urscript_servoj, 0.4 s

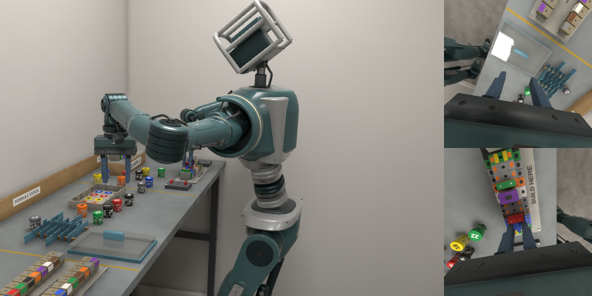R joints 94 64 -109 109 -93 74 -54, 421 -305 950, 0 1 -100, -99 -17 0, 17. L joints 125 87 -115 125 -82 98 -26, 327 370 1080, -1 0 -100, 90 43 -1, 50. Torso joints 459. Base. Camera -358 1384 1457, 34 -91 -23, -93 -35 4
servoj([1.6442, 1.1122, -1.9087, 1.9060, -1.6249, 1.2989, -0.9437]) # right
rq_move(216) # right
servoj([2.1818, 1.5180, -2.0019, 2.1820, -1.4379, 1.7106, -0.4600]) # left
rq_move(140) # left
set_torso([0.459])
set_base([0.000, 0.000, 0.0000])

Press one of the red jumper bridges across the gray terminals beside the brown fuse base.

servoj([1.6591, 0.9459, -1.8466, 1.9392, -1.5919, 1.3557, -0.7515]) # right
set_base([0.000, 0.000, -0.0003])
